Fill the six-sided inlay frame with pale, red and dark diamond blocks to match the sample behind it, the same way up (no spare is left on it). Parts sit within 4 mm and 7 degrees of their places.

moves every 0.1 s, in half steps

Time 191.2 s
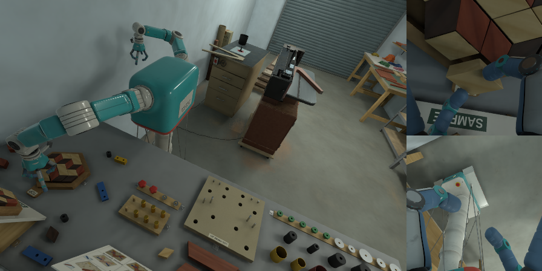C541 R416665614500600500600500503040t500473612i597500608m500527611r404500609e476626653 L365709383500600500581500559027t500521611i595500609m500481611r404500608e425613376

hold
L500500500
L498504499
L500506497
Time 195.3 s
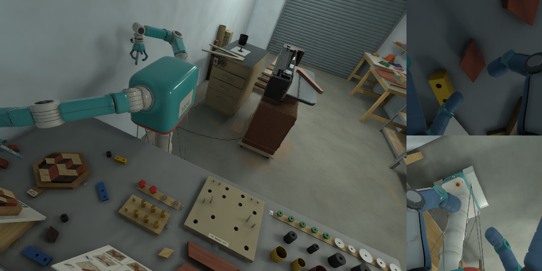C541 R416665614500600500600500503040t500473612i597500608m500527611r404500609e476626653 L309712401501600500501500600040t500527611i595500610m500473611r403500608e380641406

L501542496
L502514497
hold
hold
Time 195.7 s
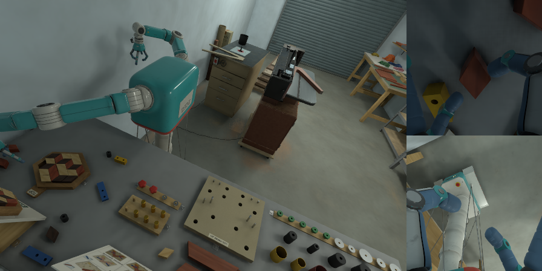C541 R416665614500600500600500503040t500473612i597500608m500527611r404500608e476626653 L309718401500600500501500600040t500527611i595500610m500473611r403500608e379644407

L504506498500498500500t500494500m500505500
L505514496
L504510498500498500500m500505500
Lt500496500m500505500
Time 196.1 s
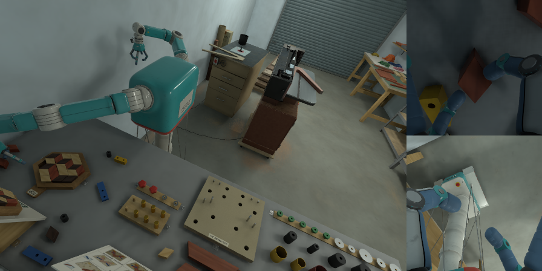C541 R416665614500600500600500503040t500473612i597500608m500527611r404500608e476626653 L310720401500600500500500600031t500522611i595500610m500477611r403500608e379645407

Lm500505500
Lt500499500m500501500
Lt500498497i500500499m500507496r502500502
L501494498t500493494i498500502m500513491r505500504
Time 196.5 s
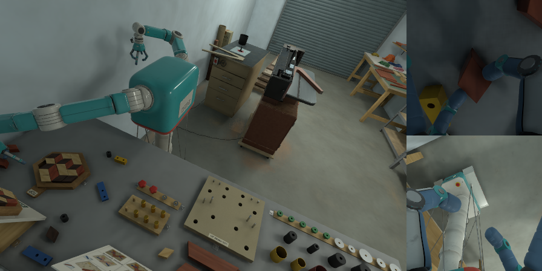C541 R416665614500600500600500503040t500473612i597500608m500527611r404500609e476626653 L310720401501600500500500600028t500521612i595500610m500479612r404500608e379645407

L501470498t500490492i495500504m500517488
L504440501i495500504m500516490r505500504
L517412501500508503500t500489493i494500504m500517489r505500504
L536404500500520500500i495500504r505500504
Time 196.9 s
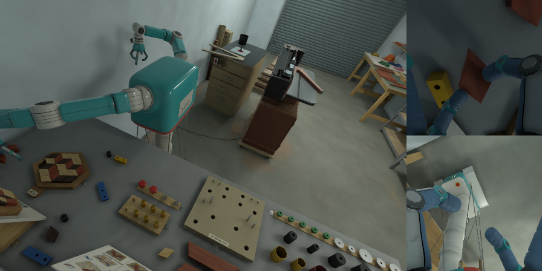C541 R416665614500600500600500503040t500473612i597500608m500527611r404500608e476626653 L311709401500600500502500600027t500521611i589500615m500480611r409500613e382638402

L564432502500540500500i495500504r506500504
L589470503500558500500i495500503r506500504
L599492503501570498500i498500501r506500504
L600498504501574498500r506500503
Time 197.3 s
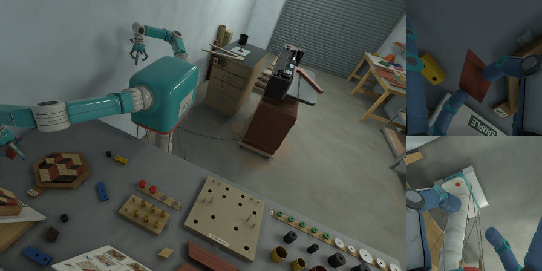C541 R416665614500600500600500503040t500473612i597500608m500527611r404500609e476626653 L328700401500600499541501591027t500521611i582500620m500480611r416500618e397626387

L603510504501574498500
L605522505501570498500
L580536504501548498500r504500502
L546544503501522498500
